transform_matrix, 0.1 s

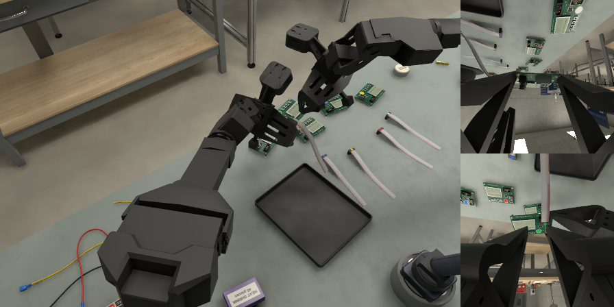R 366 -9 191, 39 14 -91, -30 95 2, 24. L 397 29 143, 23 -74 -64, 96 27 4, 54. Camera 1 397 700, 54 -32 -78, -56 -83 -5
right matrix: -0.873 -0.297 0.387 0.366 -0.261 0.955 0.143 -0.009 -0.412 0.024 -0.911 0.191; gripper: 0.024
left matrix: -0.140 0.963 0.228 0.397 0.621 0.265 -0.738 0.029 -0.771 0.039 -0.635 0.143; gripper: 0.054

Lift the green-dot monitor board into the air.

right matrix: -0.871 -0.297 0.392 0.368 -0.257 0.954 0.152 -0.006 -0.419 0.031 -0.907 0.189
left matrix: -0.136 0.962 0.238 0.394 0.621 0.270 -0.735 0.025 -0.771 0.048 -0.634 0.143; gripper: 0.049
